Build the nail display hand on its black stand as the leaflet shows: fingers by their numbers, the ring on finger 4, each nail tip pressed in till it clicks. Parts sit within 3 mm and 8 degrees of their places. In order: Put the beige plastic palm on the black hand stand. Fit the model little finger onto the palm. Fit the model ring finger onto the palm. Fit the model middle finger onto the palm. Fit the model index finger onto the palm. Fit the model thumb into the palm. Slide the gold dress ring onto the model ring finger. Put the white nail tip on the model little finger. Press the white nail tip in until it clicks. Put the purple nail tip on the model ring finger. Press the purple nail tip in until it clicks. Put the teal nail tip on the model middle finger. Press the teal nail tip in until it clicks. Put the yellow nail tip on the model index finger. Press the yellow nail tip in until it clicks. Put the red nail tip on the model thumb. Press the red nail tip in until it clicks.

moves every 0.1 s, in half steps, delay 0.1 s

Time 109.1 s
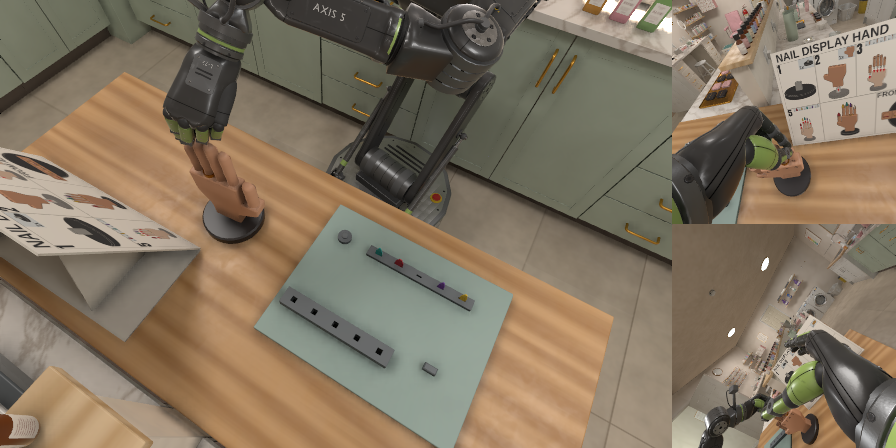C561 R412574433545483412411494456096t515488623i521606624m504606625r487607622l472604602e457639518 L445608349466594509526500597000t514458624i517448626m507455563r490457556l478458551e543584365

hold
Lt507473487i506527485
Lt503487495i502513495
Lt500501500i500499500
Lt500503500i500498500
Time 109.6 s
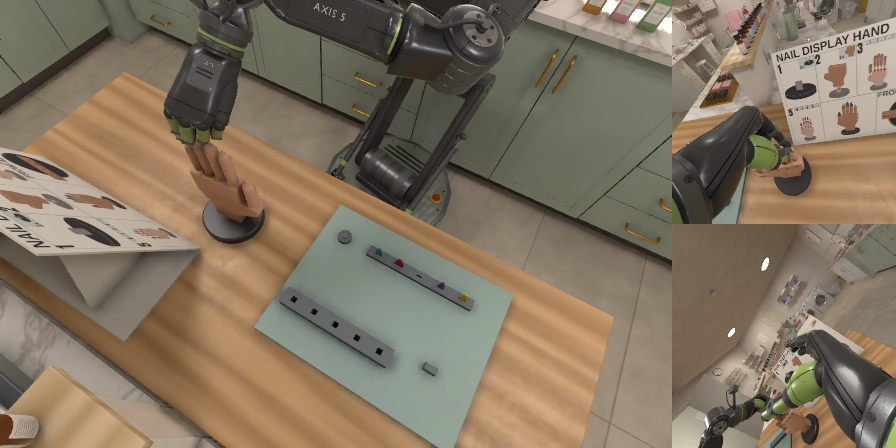C561 R412574434545483412411494456096t515488623i521606624m504606625r487607622l472604602e457639518 L445608349466594509526500597000t514459624i516448626m507455563r490457556l478458551e543584365

Lt500504500i499496500
Lt501508500i499491499m500500502r500501502l500501501
Lt502509500i499491499m500501507r500502506l501502506
Lt501505500i499494500m500500505r500502504l500501504
Li500499500m500503505r500501507l500501503
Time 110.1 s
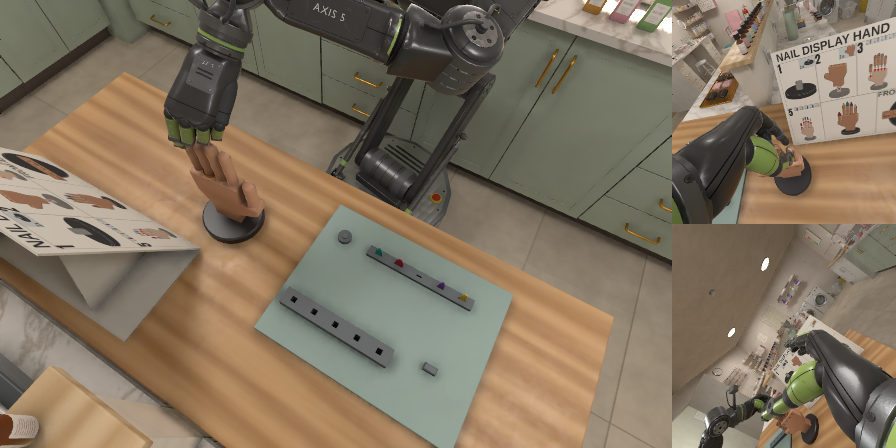C561 R412574433545483412411494456096t515488623i521606624m504606625r487607622l472604602e457639518 L445608349466594509526500597006t515468624i516439625m507456567r490459559l479460554e543584365

Lt500499500m500502504l500500502
Li500501500r500501505
L502490501r500500502
L504478500m500499502r500500501l500500502
L518466495502500501500
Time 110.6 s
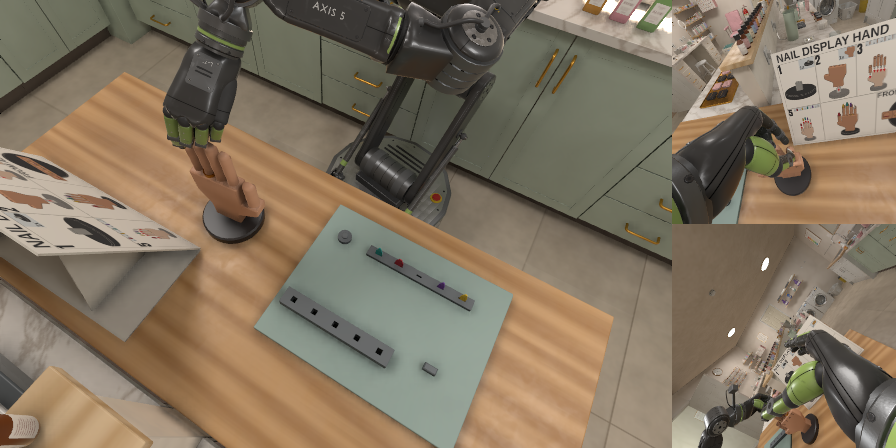C561 R412574433545483412411494456096t515488623i521606624m504606625r487607622l472604602e457639518 L445607349466594509526500597005t515468624i515438625m507458572r490460566l478460557e543584365

L536460488502502501500
L562468476501504503500m499499501l501500501e554492466
L588486464503504504500
L602504457503504504500
L604512458503504504500l500501501
